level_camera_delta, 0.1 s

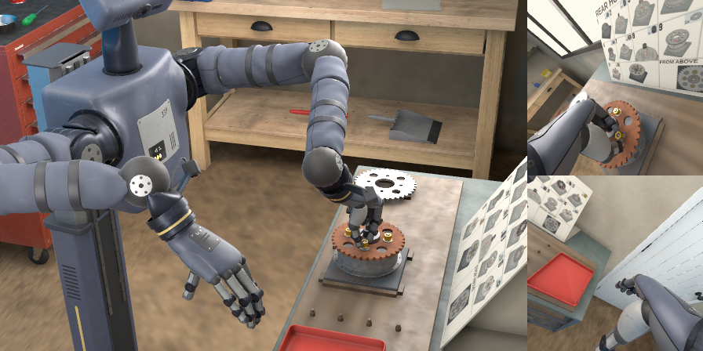R -88 721 933, 0 100 0, 91 0 -42, 96, tips 15 -12 123, 21 106 124, 4 106 125, -13 107 122, -28 104 102. L 170 853 1294, 0 100 0, -76 0 -65, 7, tips 15 -31 124, 16 -61 125, 6 -45 64, -10 -41 57, -22 -41 52. Base. Camera 1826, -2 48 88, 100 4 0

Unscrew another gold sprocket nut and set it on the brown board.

R500500500 L500500501500550500501t500501500i499498500m500502503r500500502l501502503 B500500500
